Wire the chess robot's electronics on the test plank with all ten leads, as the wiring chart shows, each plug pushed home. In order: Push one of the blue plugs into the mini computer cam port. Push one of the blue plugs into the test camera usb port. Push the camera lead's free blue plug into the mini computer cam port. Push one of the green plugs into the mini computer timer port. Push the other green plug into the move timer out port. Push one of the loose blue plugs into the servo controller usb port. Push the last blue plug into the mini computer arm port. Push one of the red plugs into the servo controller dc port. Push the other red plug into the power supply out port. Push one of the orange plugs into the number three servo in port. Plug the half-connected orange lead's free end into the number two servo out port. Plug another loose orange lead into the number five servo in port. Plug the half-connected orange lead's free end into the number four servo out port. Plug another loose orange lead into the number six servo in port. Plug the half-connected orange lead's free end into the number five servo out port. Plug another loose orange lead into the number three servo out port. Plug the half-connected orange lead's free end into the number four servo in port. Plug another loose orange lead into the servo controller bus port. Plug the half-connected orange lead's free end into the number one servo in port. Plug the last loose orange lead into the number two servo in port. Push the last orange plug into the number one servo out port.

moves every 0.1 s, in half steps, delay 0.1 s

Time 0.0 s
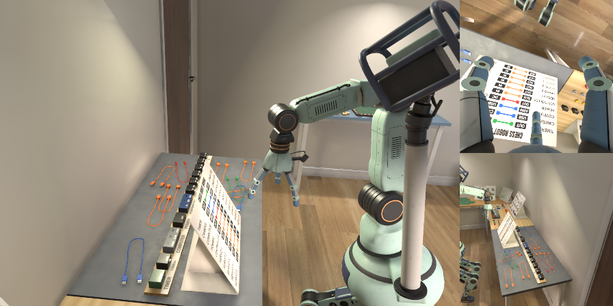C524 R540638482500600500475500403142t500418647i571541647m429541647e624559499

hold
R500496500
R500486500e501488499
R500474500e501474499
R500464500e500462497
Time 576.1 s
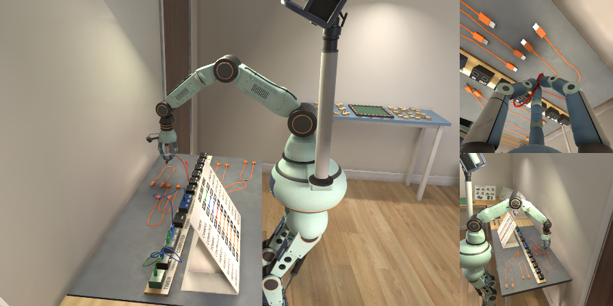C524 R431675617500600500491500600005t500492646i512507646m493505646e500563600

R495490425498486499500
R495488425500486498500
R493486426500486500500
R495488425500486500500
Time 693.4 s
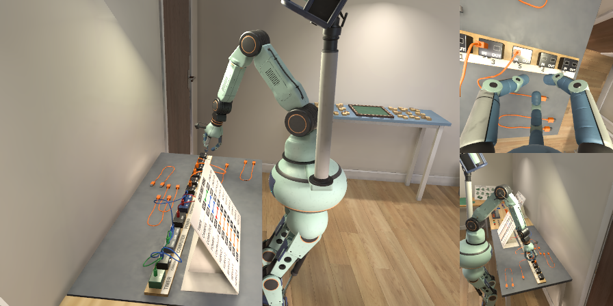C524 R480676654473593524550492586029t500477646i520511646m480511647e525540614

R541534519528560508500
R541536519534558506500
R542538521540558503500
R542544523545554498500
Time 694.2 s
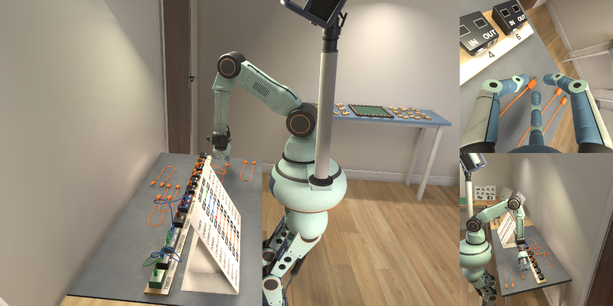C524 R498694664508567574593468519029t500477646i520511646m480511647e501568612

hold
R498500500500500500500
hold
hold
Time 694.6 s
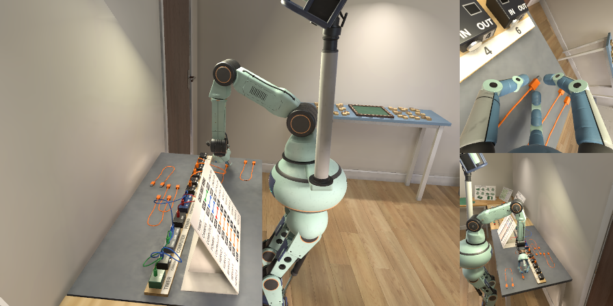C524 R498697664509566575593467518029t500477646i520511646m480511647e500570612

hold
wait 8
R515508511
R530518522
R525524519
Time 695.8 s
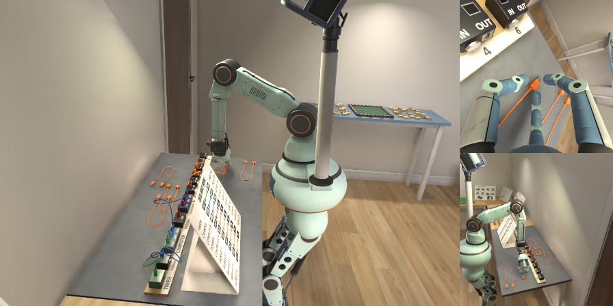C524 R500698666509566575593467518029t500477646i520511646m480511647e500571615

R512524509
R505522503
R502520500
R500512500
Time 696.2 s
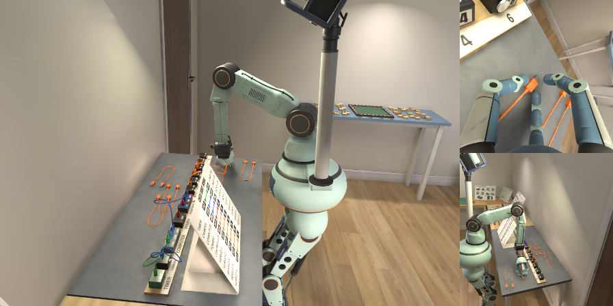C524 R503703668509566575593467518029t500477646i520511646m480511647e499576617

hold
hold
R500504500
hold
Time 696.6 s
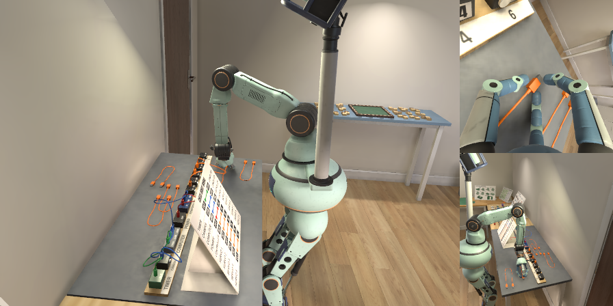C524 R502704668509566575593467518028t500477646i520511646m482512646e499577617

R500504500
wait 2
Rt500504500i496498500m503497500
hold
Rm503497500
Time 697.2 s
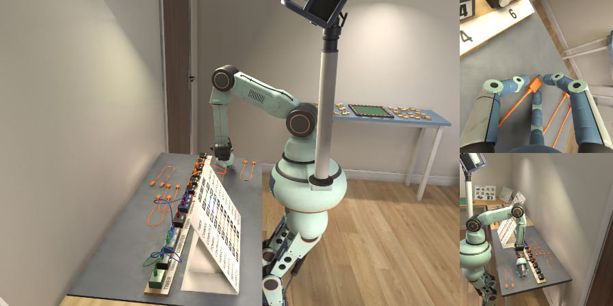C524 R502705668509566575593467518022t500481646i517510646m484511646e499577617

Rt500503500i496498500m503497500
Rt500503501m503497501
Rt500501500i496498500m501498500
Rt500498500i496498500m499499500
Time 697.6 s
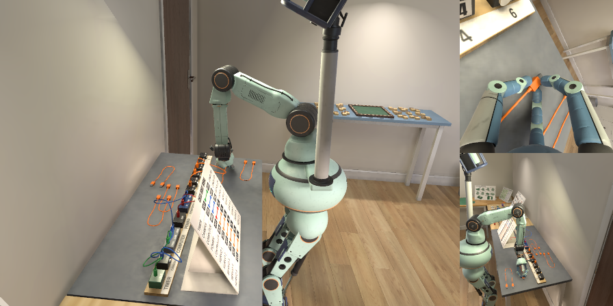C524 R502705668509566575593467518017t500483647i514508646m486509647e499577617

Ri496498500
Ri496498500
Ri496498500
Ri496497500
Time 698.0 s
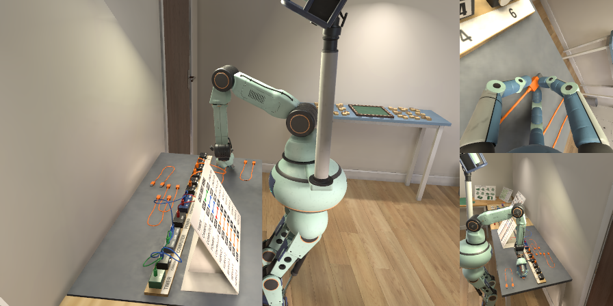C524 R503705668509566575593467518014t500482646i509506647m486509647e499577617

Ri496497500
Ri496497500
Rt500502499i497499498m503497498
Rt500505498i494497495m507495496
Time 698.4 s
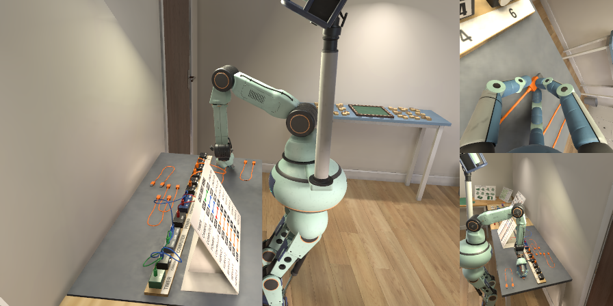C524 R503705668509566575593467518011t500482646i505503646m486509647e499577617

Rt500507497i493496494m510493495
Rt500504499i497498498m506496498
R500502500i498499499
hold
